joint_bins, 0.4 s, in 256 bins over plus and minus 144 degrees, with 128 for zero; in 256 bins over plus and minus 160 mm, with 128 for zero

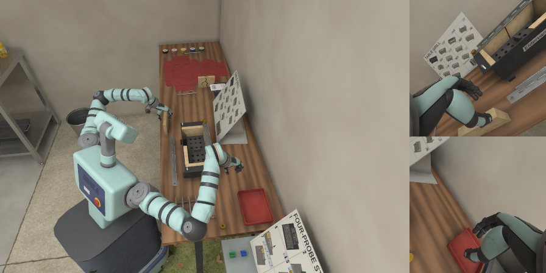R joints 131 115 -81 113 124 -113 89, 459 -449 1081, 0 0 -100, 88 -48 0, 32, tips 13 17 105, 20 62 105, 5 62 105. L joints 108 71 -63 109 115 -87 61, 551 127 998, -5 2 -100, -85 52 5, 38, tips 12 -14 105, 20 -64 105, 6 -65 105. Torso joints 123. Base. Camera -145 -825 2026, 52 47 -72, 67 -74 0

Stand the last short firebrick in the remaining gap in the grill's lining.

128 128 128 128 128 128 128 103 128 128 128 128 128 128 128 128 128 119 130 133 121 131 134 103 120 128 128 128 128 128 128 128 128 128 128 128 128 128
